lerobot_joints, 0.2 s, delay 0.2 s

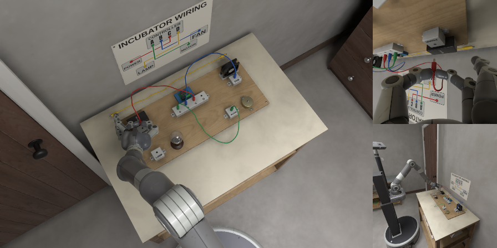R joints 0 36 5 112 -126 44 41, 745 -98 109, 67 -49 -56, 59 81 0, 4, tips 0 -17 158, 30 94 176, 0 10 161, -30 93 176. Torso joints 701. Base. Camera 225 46 1453, 28 -20 -94, -60 -80 0
{"j1.pos": -0.2, "j2.pos": 36.0, "j3.pos": 4.7, "j4.pos": 112.1, "j5.pos": -125.7, "j6.pos": 43.8, "j7.pos": 41.3, "grip.pos": 3, "thumb_x.pos": 0.0, "thumb_y.pos": -17.0, "thumb_z.pos": 158.2, "index_x.pos": 30.3, "index_y.pos": 94.0, "index_z.pos": 176.4, "middle_x.pos": 0.0, "middle_y.pos": 10.2, "middle_z.pos": 160.8, "ring_x.pos": -30.3, "ring_y.pos": 93.5, "ring_z.pos": 176.5, "t1.pos": 701.4, "forward.pos": 0.0, "left.pos": 0.0, "turn_left.pos": 0.0}

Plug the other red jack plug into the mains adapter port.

{"j1.pos": -0.7, "j2.pos": 38.8, "j3.pos": 4.4, "j4.pos": 111.5, "j5.pos": -127.9, "j6.pos": 45.2, "j7.pos": 42.8, "grip.pos": 0, "thumb_x.pos": 0.0, "thumb_y.pos": -8.9, "thumb_z.pos": 153.3, "index_x.pos": 30.3, "index_y.pos": 93.7, "index_z.pos": 176.8, "middle_x.pos": 0.0, "middle_y.pos": -1.8, "middle_z.pos": 153.7, "ring_x.pos": -30.3, "ring_y.pos": 92.7, "ring_z.pos": 177.1, "t1.pos": 701.4, "forward.pos": 0.0, "left.pos": 0.0, "turn_left.pos": 0.0}
